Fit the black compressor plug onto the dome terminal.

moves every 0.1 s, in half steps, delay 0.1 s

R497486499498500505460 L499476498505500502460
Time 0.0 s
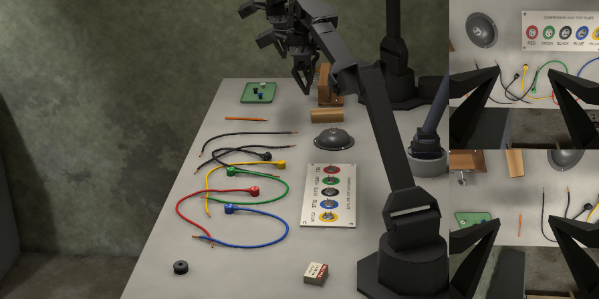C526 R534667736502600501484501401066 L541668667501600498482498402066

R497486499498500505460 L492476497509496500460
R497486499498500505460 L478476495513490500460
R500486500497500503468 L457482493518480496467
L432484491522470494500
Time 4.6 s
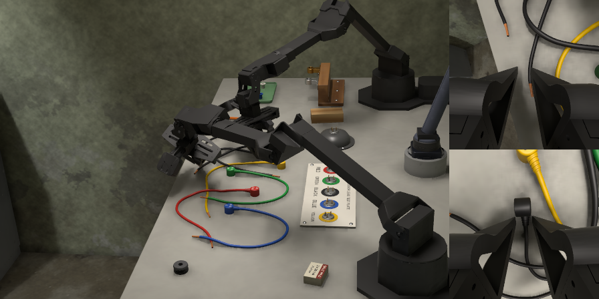C526 R513719684508599487425498434022 L473719676505586550582525449017

hold
hold
L503472507
hold
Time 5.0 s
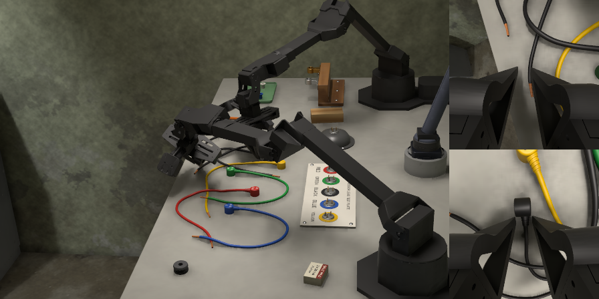C526 R513719684508599487425498434022 L473719676504586551582525449017

hold
L502460510509504511500
L504454509515504517500
L508476503
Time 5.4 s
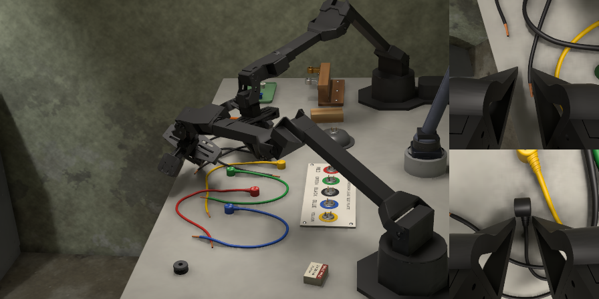C526 R513719684508599487425498434022 L472718676503585552581529449017

L511508499505500506500
L510522498
R499484494497498503478 L512530497495502498484
hold
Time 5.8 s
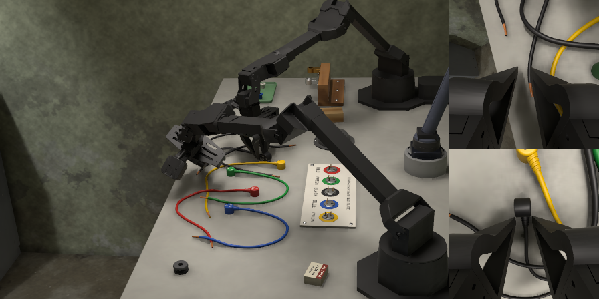C526 R513719684508599487425498434022 L472714677497581558580537452016

L514542496492504497500
hold
hold
hold
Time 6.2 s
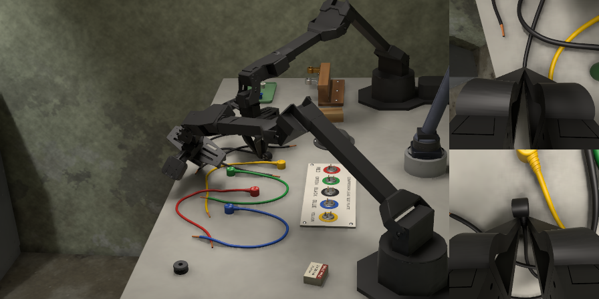C526 R513719684508599487425498434008 L473717676499583556580534451000

hold
hold
hold
hold
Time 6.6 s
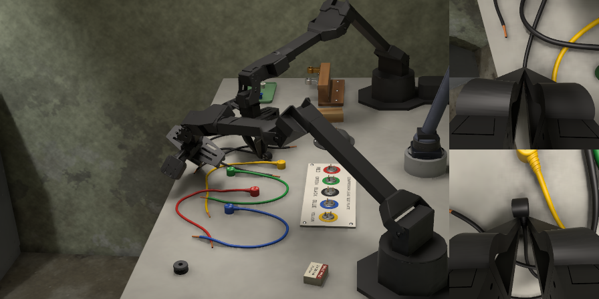C526 R513719684508599487425498434008 L474720675500584554580532450000

R497460497491500509500
R496436500483500512500
R501420502475500518500
R503408503466502522500
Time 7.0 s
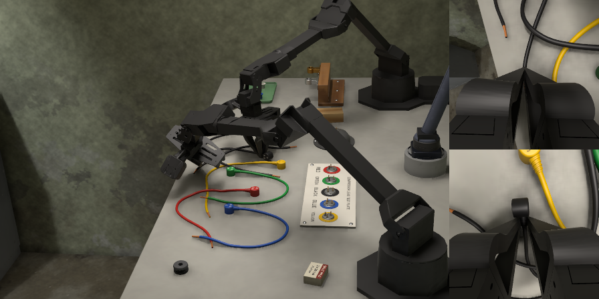C526 R514717684506598483425493434008 L474720675500584554580532450000

R505414502462504526500
R508426503462504526500
R511438504462504526500
R512442503461504525500
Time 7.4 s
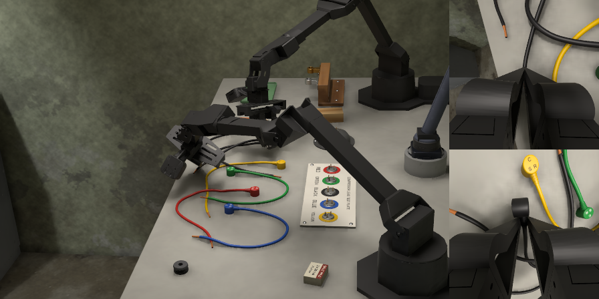C526 R516710685496594466426474438008 L474720676500584554580532450000

R512446503463504524500
R508450503468504521500
R501456502477504517500
hold
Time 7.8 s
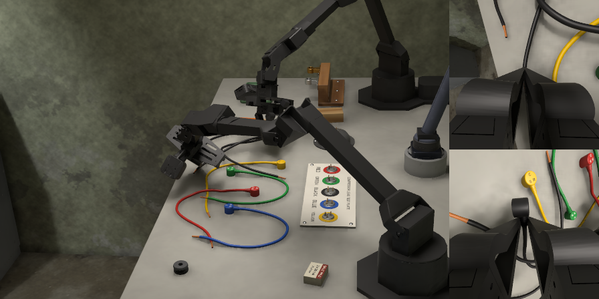C526 R519708686487587452429458444008 L474720676500584554580532450000

hold
R493462499
hold
hold
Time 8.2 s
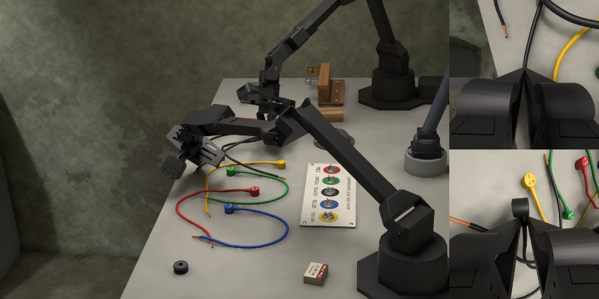C526 R519708686487586451428457445008 L474720676500584554580532450000

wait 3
R505460496494500507500
R517458494493498508500
R540454495492496506500
R560454497490496507500
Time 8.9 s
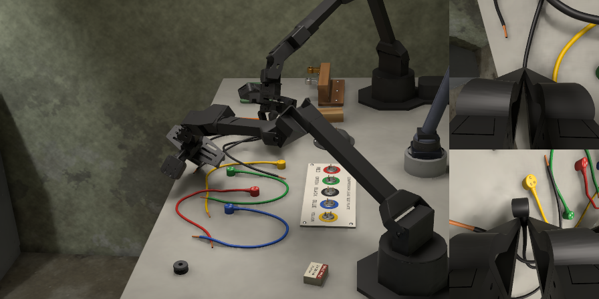C526 R522707686487586450429457445008 L474720676500584554580532450000

R576454498489496505500
R583456499
R586462500489498505500
R586468500489498505500
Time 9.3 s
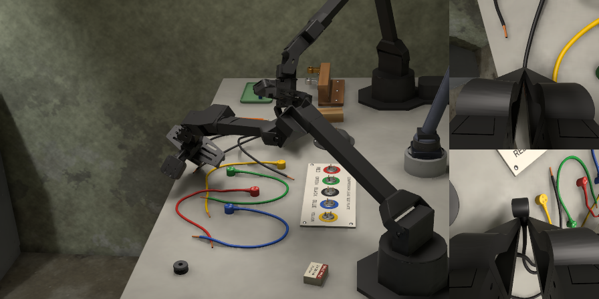C526 R533705687487584448429456445008 L474720676500584554580532450000

R587472502488498503500
R587476502490498502500
R579478504490498502500
R567480502491498504500
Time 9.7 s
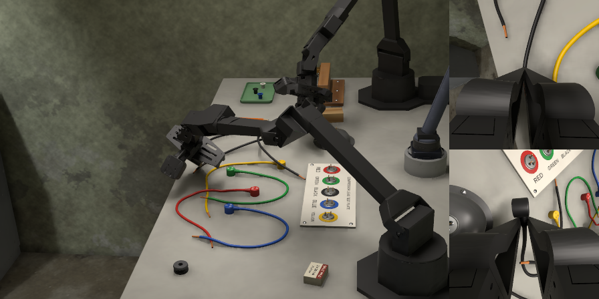C526 R548704688489582444429454446008 L474720676500584554580532450000

R549480502
R532478498
R518478496
hold
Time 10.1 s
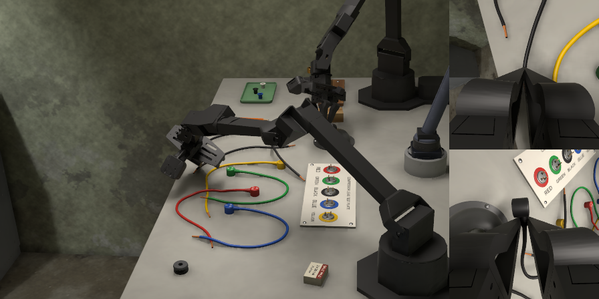C526 R555704689489582443430453446008 L474720676500584554580532450000

R503480497495500503500
R500480496
hold
hold
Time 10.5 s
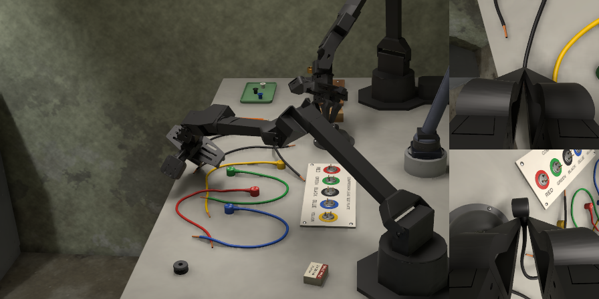C526 R556704689489581443429453447008 L474720676500584554580532450000

R486486504502494504500 L494458501504502505500
R473492513509490500500 L491424495508502507500
R457496526518482501500 L491400484
R446498536522476501500 L493382475510500507500
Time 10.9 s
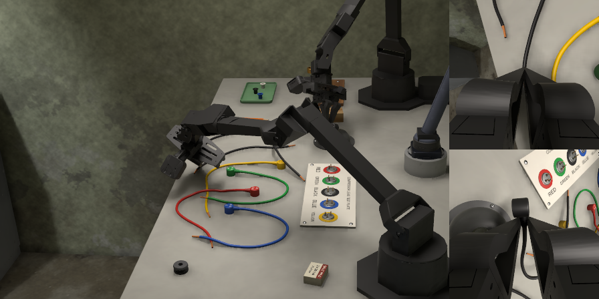C526 R554705691493584447432457441008 L475718675501584554580532449000

R444496541527472501500 L494376459510498508500
R443494544528470503500 L500386443
R444492546528470503500 L508394422
R445494547528470503500 L515396403
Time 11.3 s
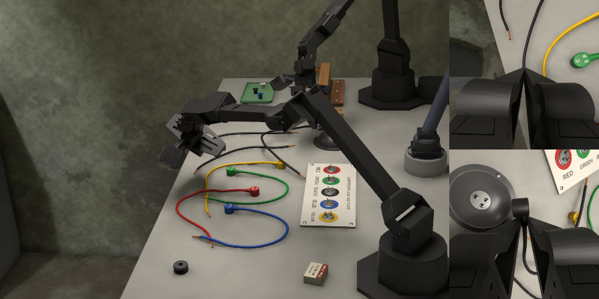C526 R547707699502592461442469425008 L476708666500584555579533449000

R447498548529470502500 L518398395
R448504546529470502500 L520400394
R454514539529470500500 L519410408
R458524533527472501500 L518420424504498505500
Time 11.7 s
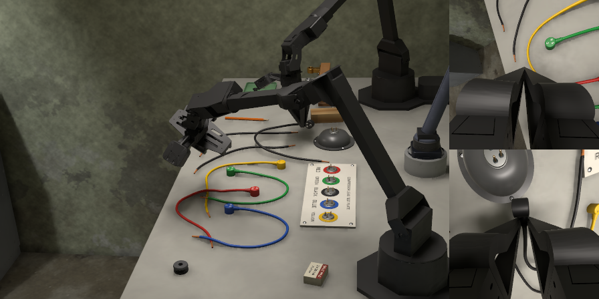C526 R541709706508597478455484412008 L480698650500583555579534450000

R467532524523474503500 L514432445
R474536514519476502500 L509442463
R481528507514480502500 L505452478
R484518499510486502514
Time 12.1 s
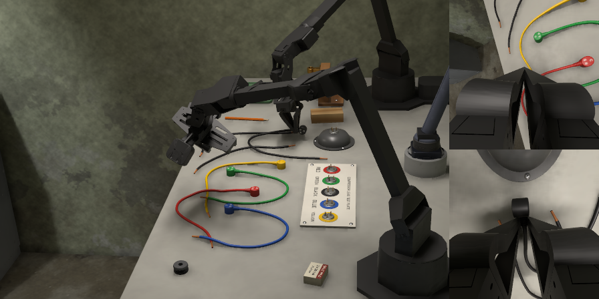C526 R538717711512599492467496406008 L482694642500584555580533450000

R489506494504490505500
R490496492
hold
R491486491500498504500
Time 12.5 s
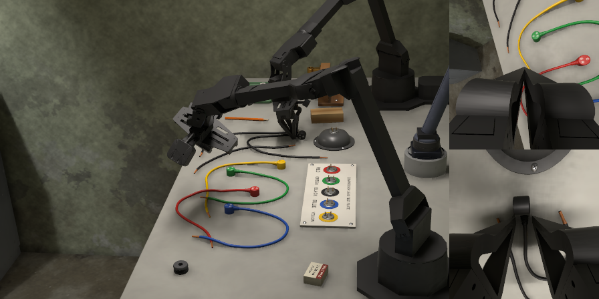C526 R537719711512599495470499405022 L482694642500584555580533450000

R491480491505500502500
R491472491515500500500
R491466491525500497500
R491464489531500495500
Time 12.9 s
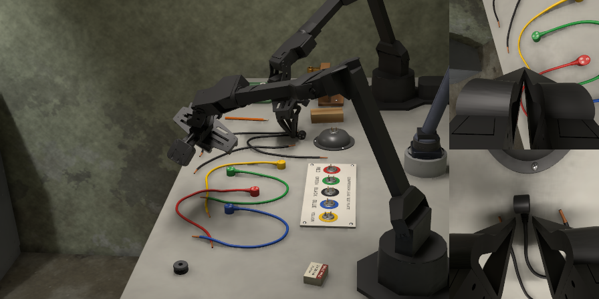C526 R537718712513599501469505405022 L482694642500584555580533450000

R492468488534500493500
R491472489535498495500
R491476489537498494500
R491478489537498494500
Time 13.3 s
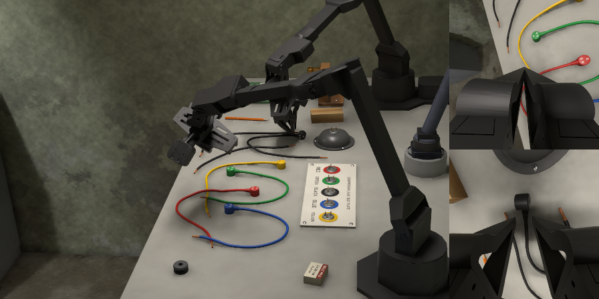C526 R537715711519596520470525408022 L482694642500584555580533450000

R491480489537500494500 L496460500
R491482489537500494500
R491482489533500496500
R491482489527500496500
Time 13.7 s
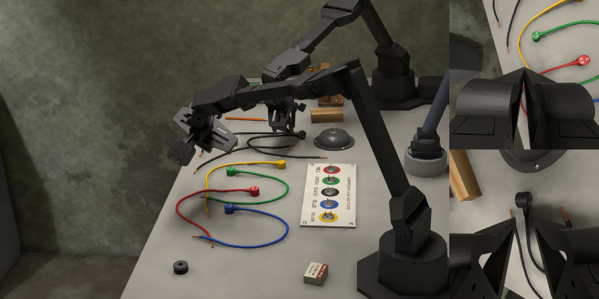C526 R536714710524588540473546415022 L482694642500584555580533450000

R493484490517500499500
hold
hold
R494484492500500504500
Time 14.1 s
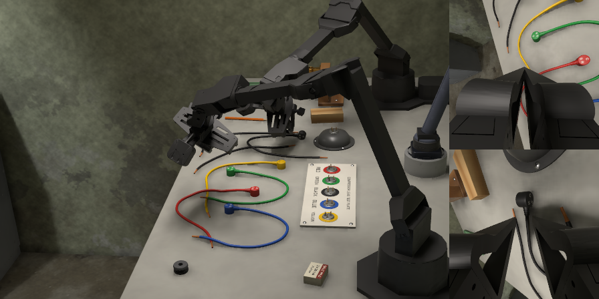C526 R536714710527583549475555421022 L482694642500584555580533450000

hold
R494486492
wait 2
R499498498497502499500
R504508505496504495500
R506510508493506494500
